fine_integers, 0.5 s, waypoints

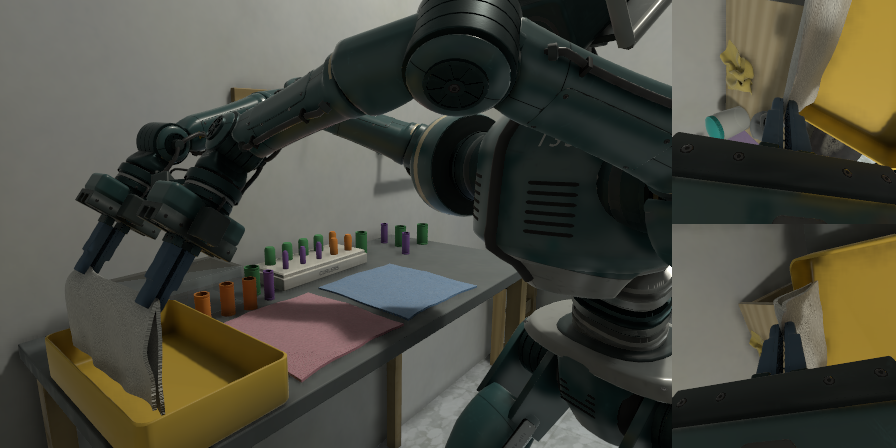R 655 -239 169, 55 25 -79, -72 -34 -61, 4. L 573 -64 169, 55 26 -80, -72 -33 -61, 4. Base. Camera 561 457 345, -37 -91 -20, -93 38 -2
65454,-23871,16913,-21557,13730,-4737,427,57300,-6399,16867,-21469,13805,-4586,428,0,0,0

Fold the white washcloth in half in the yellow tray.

66743,-23329,14980,-21530,13718,-4781,0,58583,-5802,14875,-21452,13781,-4641,0,4,-11,2
